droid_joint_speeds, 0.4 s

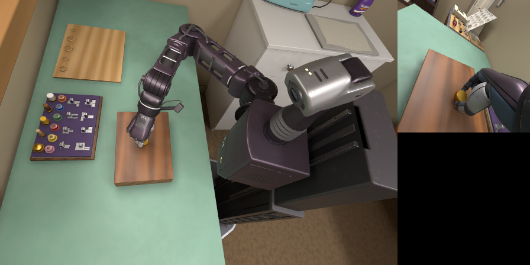R joints 81 41 -80 129 83 -61 8, 368 9 874, 0 0 -100, 19 98 0, 13, tips 13 21 104, 12 56 105, 6 37 55, -8 33 50, -18 33 45. Torso joints 541. Base. Camera 279 261 1490, -11 -48 -87, -95 -19 23

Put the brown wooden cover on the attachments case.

[0.17, -0.02, 0.13, -0.05, 0.25, -0.12, -0.01, 1.00, 0.000, 0.000, 0.000, 0.000, 0.000, 0.000, 0.000, 0.003, -0.003, 0.000, 0.000, -0.003, -0.001, 0.003, -0.006, 0.000, 0.000, 0.000, 0.000]
